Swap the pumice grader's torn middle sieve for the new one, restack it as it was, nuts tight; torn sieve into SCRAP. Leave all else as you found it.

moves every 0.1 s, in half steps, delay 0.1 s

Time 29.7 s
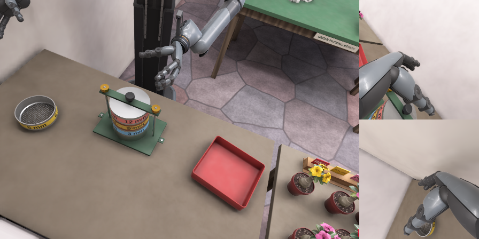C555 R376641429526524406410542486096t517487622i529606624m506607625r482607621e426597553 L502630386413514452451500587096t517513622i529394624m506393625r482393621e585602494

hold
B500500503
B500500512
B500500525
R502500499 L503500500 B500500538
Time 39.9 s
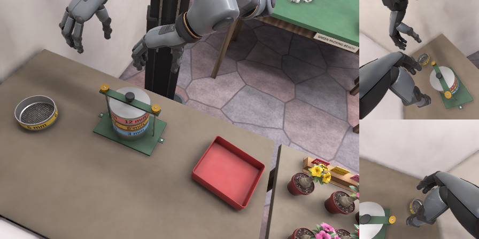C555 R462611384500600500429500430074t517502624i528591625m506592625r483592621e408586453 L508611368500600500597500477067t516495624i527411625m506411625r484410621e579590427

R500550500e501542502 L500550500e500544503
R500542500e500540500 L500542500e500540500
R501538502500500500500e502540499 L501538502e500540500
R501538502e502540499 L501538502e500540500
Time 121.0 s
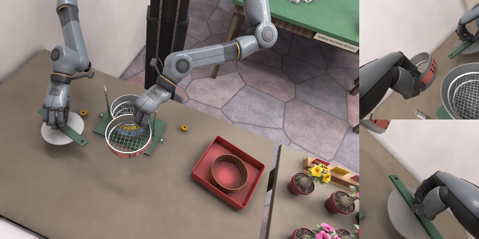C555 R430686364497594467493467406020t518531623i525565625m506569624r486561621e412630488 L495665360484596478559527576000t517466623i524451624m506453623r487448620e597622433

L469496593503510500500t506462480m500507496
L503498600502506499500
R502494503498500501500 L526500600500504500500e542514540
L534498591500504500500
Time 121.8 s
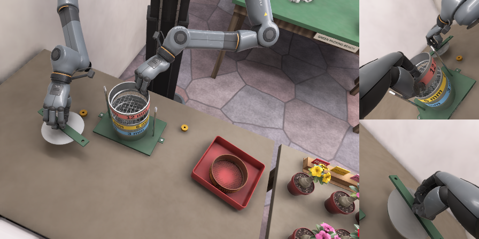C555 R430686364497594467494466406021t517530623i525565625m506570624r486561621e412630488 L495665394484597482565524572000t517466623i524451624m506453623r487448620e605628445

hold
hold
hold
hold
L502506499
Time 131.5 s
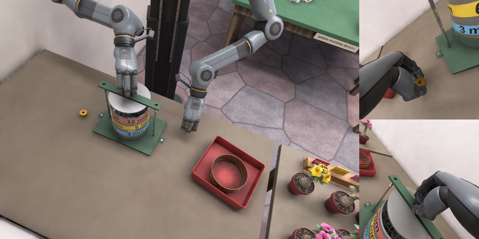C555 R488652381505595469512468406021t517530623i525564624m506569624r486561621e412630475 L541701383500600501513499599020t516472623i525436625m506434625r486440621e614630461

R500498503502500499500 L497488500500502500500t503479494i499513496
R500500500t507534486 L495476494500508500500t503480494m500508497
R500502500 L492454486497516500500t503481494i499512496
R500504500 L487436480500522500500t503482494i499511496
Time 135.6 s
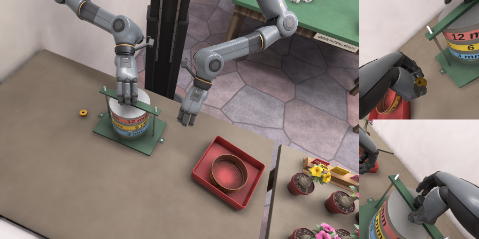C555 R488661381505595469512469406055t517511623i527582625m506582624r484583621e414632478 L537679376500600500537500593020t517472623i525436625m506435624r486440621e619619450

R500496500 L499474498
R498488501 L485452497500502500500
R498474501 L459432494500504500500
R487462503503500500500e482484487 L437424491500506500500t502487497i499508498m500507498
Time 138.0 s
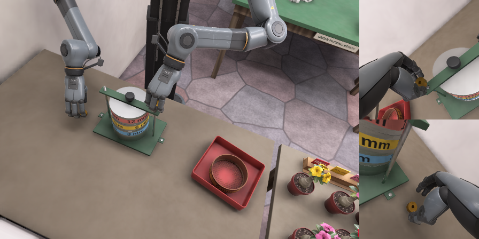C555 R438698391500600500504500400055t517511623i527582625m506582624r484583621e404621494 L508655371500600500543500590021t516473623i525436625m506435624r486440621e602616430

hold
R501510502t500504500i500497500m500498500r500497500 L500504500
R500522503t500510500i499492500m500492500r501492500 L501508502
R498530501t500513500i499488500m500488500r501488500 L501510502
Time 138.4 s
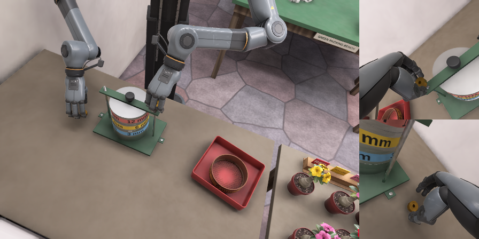C555 R439700391500600500504500400052t517513623i527580625m506581624r484582621e405621494 L508655371500600500544500590021t516473623i525436625m506435624r486440621e602616430

R500536500t500511500i499488500m500488500r501488500 L500510500500502500500
R500532500498502501500t500510500i499488500m500488500r501488500 L500510500500506500500
R500522500t500508500i500495500m500495500r501494500 L501510502500512500500
R498510501500500500500t500502500i500496500m500495500r500495500 L501512502498518501500
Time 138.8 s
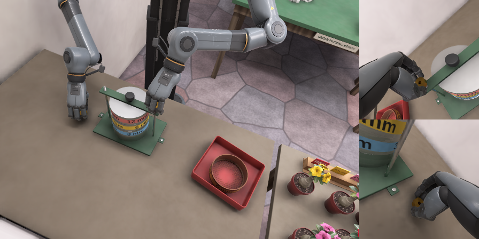C555 R438707391500600500503500400024t517526624i525566625m506567624r486567621e408625494 L508657371500600500547500588021t516473623i525436625m506435624r486440621e602617430

Rt500505499i500497499m500499500r500495500 L501512502498522501500
Rt502520493i499488496m500494498 L500510500500526500500t501488497
Rt504533486i499482493m500490496 L500508500502528499500t501486496i499509497
Rt504532486m500489495 L500504500500526500500t501488497i500508498
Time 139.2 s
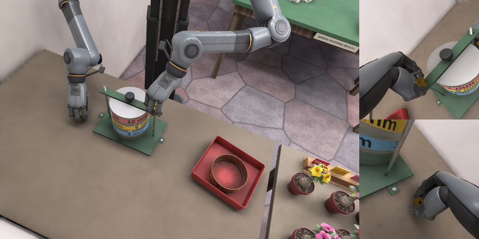C555 R438707391500600500503500400019t517529623i525562624m506566624r486561621e408626494 L509660371500600500562500579021t516473623i525436625m506435624r486440621e604615431

Rt503530487i499482493m500487495r500498500 L498500501500522500500t501487496i499509497
Rt503528488 L500500503500514500500t501488497i500507498
Rt503526490i499483494 Lt502487496i500508497
Rt503524491i499485495m500488496 Lt502484496i499510497m500508497
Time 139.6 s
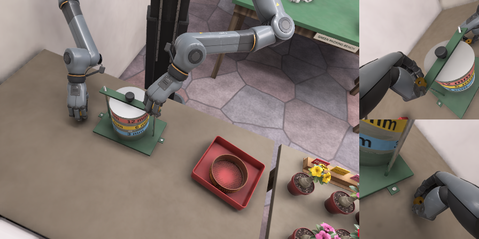C555 R438707391500600499503499400018t517530622i525562624m506567624r486559621e409626494 L509660371500600500572500569021t516473623i525436625m506435624r486440621e606612429

Rt503522492i499486495 Lt503480494i499512496
R500500503t502520494i499488496m500489497 Lt503478493i499514495m500509496
R500496503t502518494i499489496m500490497 Lt503478493
R501486502t502514496i499491497m500491497
R500478500t501510498i500494499m500493498 Lt503481494i499512496
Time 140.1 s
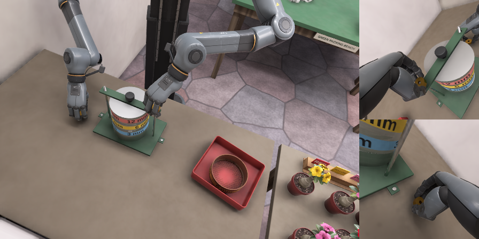C555 R438707391500600500503500400019t517529623i525562624m506567625r486559621e408625494 L509660371500600500572500569020t516472623i525436624m506435624r486440621e606612429

R500474500t501509498e485482497 Lt502485496i499509497m500507497
R501474502 Lt503483495i499510497m500508497
R503482500t502513497 Lt503480494i499512496m500509497
Rt502516496i499492498m500492498r500498500 Lt503482495i499511497m500508497
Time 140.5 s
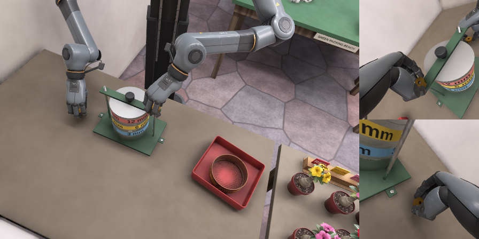C555 R438702391500600500503500400020t517528623i525561624m506566625r486559621e406622494 L509660371500600500572500570020t516472623i525436624m506435624r486440621e606612430

Rm500491497 Lt503480494i499512496m500509497
Rt501515496 Lt503478493i499513495
Rt501513497i499493498m500492498
Rt501511497i500494498m500493498 Lt503479494i499513496
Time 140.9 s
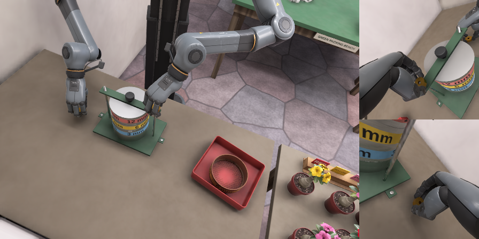C555 R439701391500600500503500400019t517528623i525561625m506566625r487557621e405622494 L509660371500600500572500570020t516472623i525436624m506435624r486440621e606612430

R498500501t501510498i500495498 Lt503482495i499511497
R497500500t501509498i500496499m500494498 Lt503485496i499509497m500508497
Rt501508498i500497499
Rt500508498 Lt503483495i499510497
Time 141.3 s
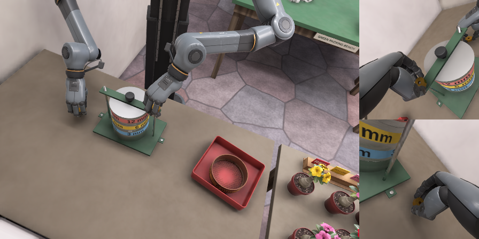C555 R438701391500600500503500400020t517527624i525561625m506566625r487557621e405622494 L509660371500600500572500570020t516472623i525436624m506434624r486440621e606612430

Rt500507499 Lt503481494i499512496
Lt504478493i499513496m500509496
R501492502 Lm500510496
R501478502
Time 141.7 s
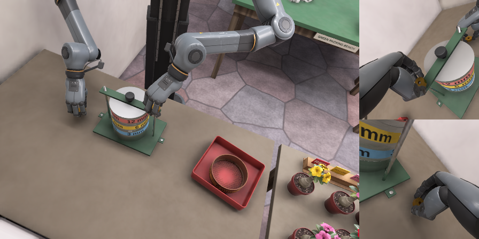C555 R438701391500600500503500400020t517527624i525561625m506565625r487557621e405622494 L509660371500600500572500570020t516472623i525436624m506435624r486440621e606612430

R501454502t500506499i500498500m500495498
R501426502i500499500
R504408502t500505499m500496498
R507400499500496500500t500504499
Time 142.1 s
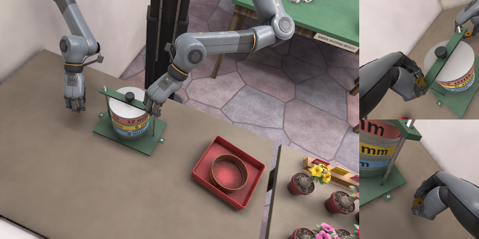C555 R438691391500600500503500400021t517526624i525561625m506565625r487557621e402617495 L509660371500600500572500570020t516472623i525436624m506435624r486440621e606612430

R517404499500490500500t500503499i500500499m500497499
R534408498503482500500 Lt504480494m500509497
R549420497503474500500t501506499e469442464
R556436496500468500500t501509498i500497500m500495499
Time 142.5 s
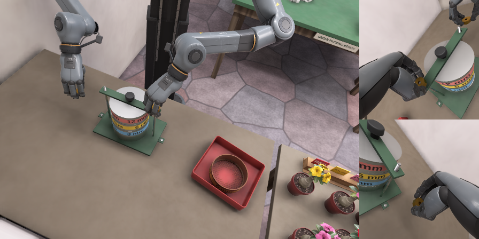C555 R442670391500600500510500401021t517526624i525562624m506565625r487557621e395606492 L509660371500600500572500570020t516472623i525436624m506435624r486440621e606612430

R560450496500466500500t501514497i500495499m500494498
R562452494500464500500t501515496i499493498m500493497 Lt503483495i499510497m500508497
R559454494500466500500t501513497 Lt503482495i499511497
R556458496502468499500t501511497i500495498 Lt503481494i499512496
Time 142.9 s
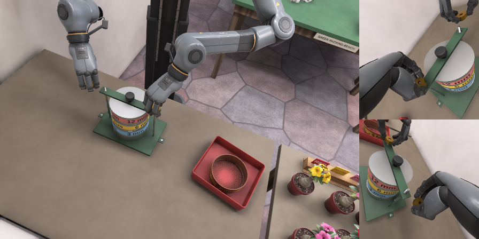C555 R455657390499600500535500407019t517528624i525561624m506566625r487557621e391597483 L509660371500600500572500570020t517472623i525436624m506435624r486440621e606612430

R544474498502474499500t500510498i500496499
R524502499499486498500m500494498 Lm500509497
R510514500499494498500
R503508500 Lt502487497i500508498m500507498
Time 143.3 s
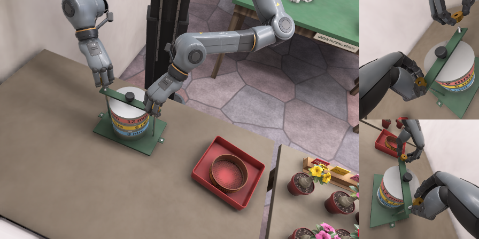C555 R465653389500600500552500415020t517527624i525561624m506565625r487557621e391595476 L509660371500600500572500570020t516472623i525436624m506435624r486440621e606612430

Rt501509498i500497499 Lt503485496i499509497m500508497
Rt501508498 Lt503483496i499510497
Rt501507498i500498499m500495498 Lt503481494i499511496
R498500501t500507498
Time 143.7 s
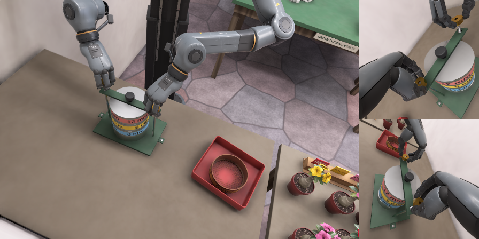C555 R465654389500600500553500415020t517527624i525561624m506565625r487557621e391596475 L509660371500600500572500570020t516473623i525436625m506435624r486440621e606612430

R495504504t500508498 Lt503482495
R495506504t500511497i500496499m500494498
R498506504t501515496i500494498m500493497 Lt503481494i499512496m500509496
Rt501515496m500492497
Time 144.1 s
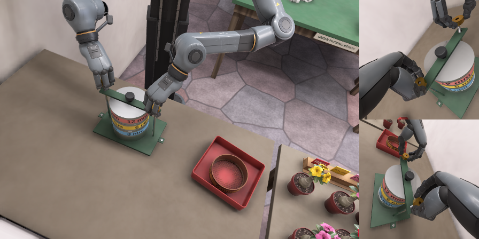C555 R465655389500600500553500415020t517527624i525562624m506565625r487557621e391596476 L509660371500600500572500570020t516472623i525436624m506435624r486440621e606612430

hold
Rt501515496i500494499 Lt503480494
hold
Lt503479494
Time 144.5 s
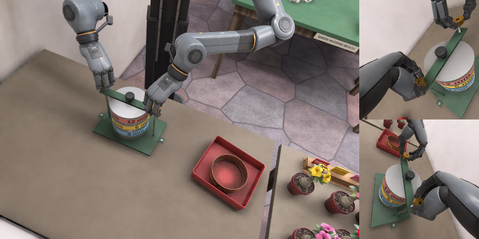C555 R465655389500600500553500415019t517528623i525561624m506565625r487557621e391596476 L509660371500600500572500570020t516472623i525436624m506435624r486440621e606612430

R500500500
R500502500t501513497
R500504500t501512497i500495498
R500506500t501511497m500493497
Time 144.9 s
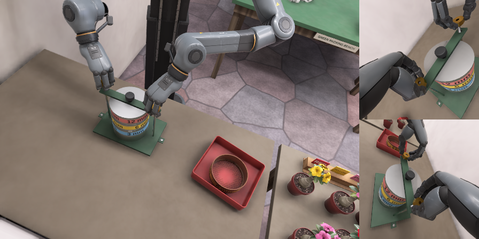C555 R465656389500600500553500415019t517528623i525561625m506565625r487557621e391597476 L509660371500600500572500570020t516472623i525436624m506435624r486440621e606612430

R498508501500502500500i500496499 Lt503480494
R498510501500508500500
R500510500500516500500t501513497i500495499
R501512502500522500500t501513497m500492497
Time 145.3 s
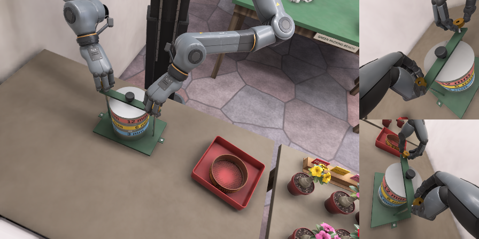C555 R465657389500600500551500414020t517528623i525561625m506566625r487557621e392599477 L509660371500600500572500570020t516472623i525436624m506435624r486440621e606612430

R501512502500526500500
R498508501500528500500t501512497
R498506501500526500500
R500504503498524501500t501511498i500495499 Lt503484495i499510497m500508497
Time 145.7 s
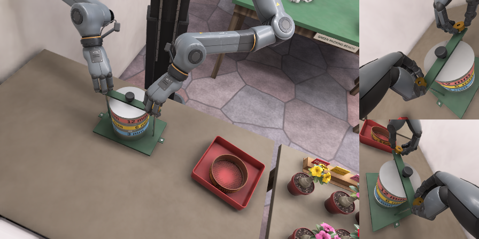C555 R465660389500600500534500406019t517528623i525561625m506566625r487557621e395607479 L509660371500600500572500570020t516472623i525436624m506435624r486440621e606612430

R500502503498518501500t501510498m500493498 Lt503488497i500508498m500507498
R500500503500510500500
Rt501509498i500496499 Lt502485496i499510497m500508497
Rt500507499i500497499m500493498 Lt502482495i499511497
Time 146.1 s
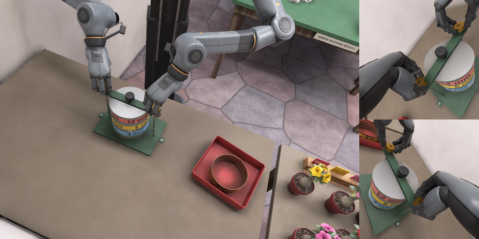C555 R465660389500600499520499402020t517528624i525562625m506566625r487557621e397611480 L509660371500600500572500570020t517472623i525436625m506435624r486440621e606612430

Rt500506499i500498499m500494498 Lt502480494i499512496m500509496
R497504502t500503499i500499499m500497499 L503502500t501490497i500506498m500505498
R496508501t500501500i500499500m500499500 L506504498t501500500i500499500m500500501
R495508497t500499500i500501500m500501500r500501500 L503504495t500501500m500499500r500499500
R498508491t500498500i500501500m500502500r500502500 L498504491t500502500i500499500m500498500r500498500
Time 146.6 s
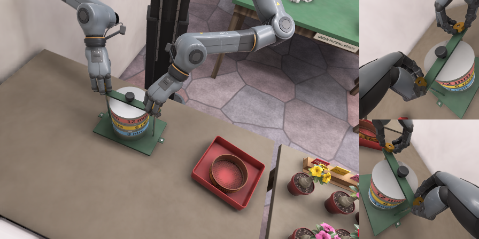C555 R465660389500600499520499402021t517527624i525562625m506567625r487557621e397612480 L509660371500600500572500569022t517473623i525434625m506434625r486440621e606612430

R508508484t500498500i500503500m500503500r500503500 L495504478t500502500i500499500r500497500
R524506476t500498500i500503500m500503500r500504500 L498504458t500502500i500497500m500497500r500496500
R529504466t500494499i501511500m500507499r499512500 L491504451t500506500i501491500m500492500r499490500
R520502454t501491499i501514500m500510500r498517500 L476504457t500506499i501489500m500490500r499485500
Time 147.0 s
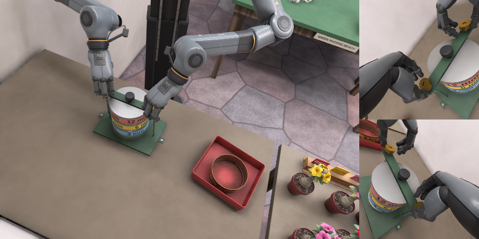C555 R468661386500600500520500402031t516520624i525565625m506570625r486561621e399614476 L509661366501600500572500570033t516482624i525432625m506431624r486437621e604611428

R500502454t500492499i501511500m500507500 L463502473r499486500
R479502463r499509500 L455502495t502501500
R464500480 L460500517t504498500e481502492
R453500499 L471500538t506498501
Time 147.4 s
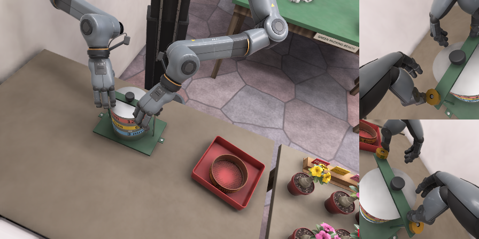C555 R469661377501600500520500402048t523513623i526578625m506578625r485577621e402617469 L503661361501600500572500570047t511486623i526422625m506422624r485422621e598611424

R455502520t492496500 L486500550t509501501
R468504543t490490500 L501500553t511507502
R488504556t491484501 L522504544t510516503r500501500
R520502551t497481501 L545506518t505521503
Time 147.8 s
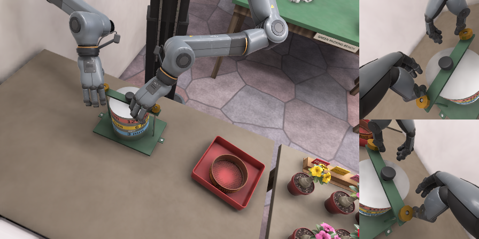C555 R460662380500600500520500402040t514522622i526578625m506578625r485578621e398613474 L500661368500600500573500569034t520473622i526422625m506422624r485421621e599612425

R543498525 L548502487t501516501
R549500494501498502500t503502501 L536502461t499509500
R534504473t504507501 L508504455t495498499
R514504463e512510460 L479502463t495493499
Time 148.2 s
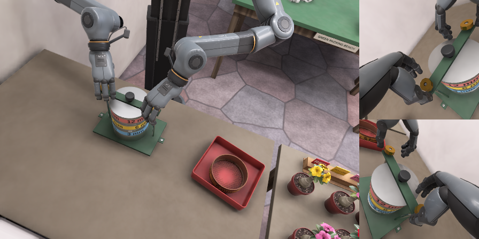C555 R469661385500600500521500402052t514510623i526578625m506578625r485578621e400616475 L509661365500600500572500570053t522492624i526422625m506422624r485422621e604611427

R494500467t502505500 L461498483
R475498471t501505500 L457496504t498494500
R464498480t498505500 L462498520t502495500
R455500498t494502499 L470500536501500502500t506496501
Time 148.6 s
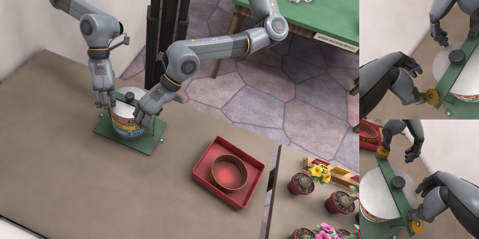C555 R469662377500600500521500402044t522517624i526578625m506578625r485578621e402616468 L503661361500600500572500570047t510485623i526422625m506422624r485422621e598611424

R456502522t494499499 L482502548t509498501
R468502543t495494500 L502502554t510505502
R494502551t497489501 L528504542t509513502
R524498543t499489501 L548504513t504515502
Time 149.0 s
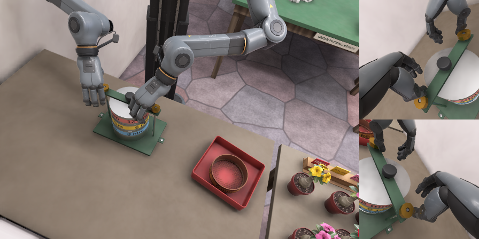C555 R460662381500600500520500402039t514522623i526578625m506578625r485578621e398612474 L500661368500600500573500569036t520475623i526422625m506422624r485422621e599612425

R542498520t501492500 L549502484t500512500
R546502497t502495500 L534504463t497509500
R533504477t502500500 L508504455
R515504465t502503501 L480502465t496500500
